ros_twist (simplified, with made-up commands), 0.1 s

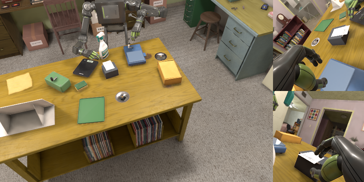R 582 -121 864, 22 74 -63, 52 46 72, 34, tips 15 22 124, 24 71 125, 6 71 125, -10 40 66, -22 39 60. L 457 218 967, 19 -9 -98, -88 42 -21, 39, tips 15 -20 125, 23 -74 126, 6 -74 125, -10 -40 66, -21 -39 59. Base. Camera 2071 187 2125, -65 1 -76, 5 100 -3

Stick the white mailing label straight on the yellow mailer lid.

right_twist: {linear: {x: 0.053, y: 0.102, z: -0.056}, angular: {x: 0.37, y: -0.11, z: -0.14}}
right_gripper: {position: 0.034}
right_thumb: {thumb_x: 0.000, thumb_y: 0.000, thumb_z: 0.000}
right_index: {index_x: 0.000, index_y: 0.000, index_z: 0.000}
right_middle: {middle_x: 0.000, middle_y: 0.000, middle_z: 0.000}
right_ring: {ring_x: 0.000, ring_y: 0.000, ring_z: 0.000}
right_little: {little_x: 0.000, little_y: 0.000, little_z: 0.000}
left_twist: {linear: {x: 0.004, y: 0.001, z: -0.002}, angular: {x: 0.00, y: 0.00, z: 0.00}}
left_gripper: {position: 0.039}
left_thumb: {thumb_x: 0.000, thumb_y: 0.000, thumb_z: 0.000}
left_index: {index_x: 0.000, index_y: 0.000, index_z: 0.000}
left_middle: {middle_x: 0.000, middle_y: 0.000, middle_z: 0.000}
left_ring: {ring_x: 0.000, ring_y: 0.000, ring_z: 0.000}
left_little: {little_x: 0.000, little_y: 0.000, little_z: 0.000}
cmd_vel: {linear: {x: 0.000, y: 0.000}, angular: {z: 0.00}}
